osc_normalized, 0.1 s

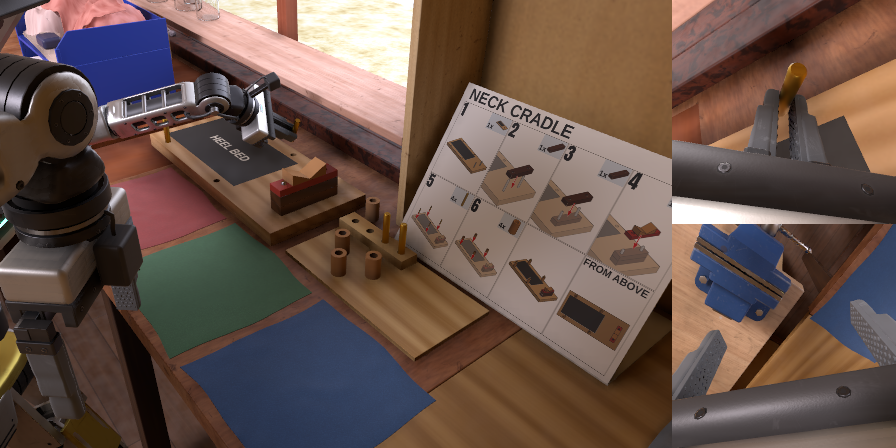R 302 -159 1155, 0 0 -100, 0 100 0, 110. L 339 644 974, 58 55 -60, 22 -81 -54, 11. Base. Camera 520 -501 1517, -6 83 -56, 100 8 1

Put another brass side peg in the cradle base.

[0.000, 0.000, 0.000, 0.000, 0.000, 0.000, -1.00, 0.003, 0.001, -0.002, -0.050, -0.048, 0.066, 1.00, 0.000, 0.000, 0.000]
